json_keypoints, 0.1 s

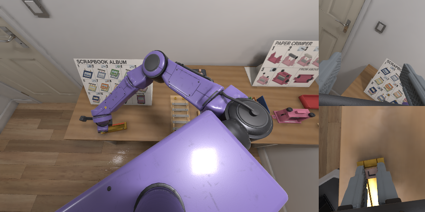R 437 147 835, 13 33 -94, 93 -36 0, 19. L 330 435 1261, 96 -27 -7, -23 -92 32, 94. Base. Head -33 64. Camera 101 -34 1528, 36 -24 -90, -54 -84 0
{"right": {"points": [421.7, 108.1, 947.1, 419.2, 154.3, 834.6, 455.8, 140.0, 834.8]}, "left": {"points": [214.8, 467.4, 1269.0, 316.8, 382.9, 1278.7, 343.4, 487.7, 1242.6]}, "base": [0.0, 0.0, 0.000], "head": [-0.576, 1.122]}

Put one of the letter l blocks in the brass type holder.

{"right": {"points": [422.1, 108.7, 945.9, 421.3, 154.5, 833.5, 455.1, 141.3, 833.7]}, "left": {"points": [215.3, 467.7, 1268.9, 317.3, 383.1, 1278.5, 343.9, 487.9, 1242.4]}, "base": [0.4, 0.0, 0.000], "head": [-0.573, 1.121]}
